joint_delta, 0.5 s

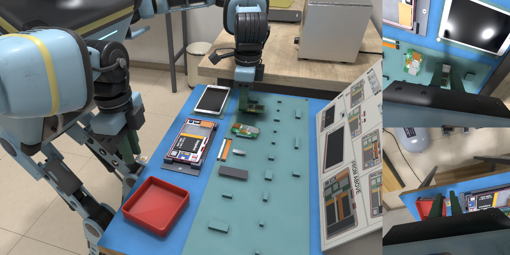R joints 147 43 -110 137 96 -75 83, 368 -155 68, 9 2 -100, -15 99 0, 18. L joints 129 39 -98 105 94 -84 76, 507 174 38, 0 -1 -100, -19 98 -1, 18. Torso joints 335. Base. Camera 689 -484 468, -37 70 -61, 89 45 -4

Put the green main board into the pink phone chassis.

R501500501500501499500494 L500442519603498554645494
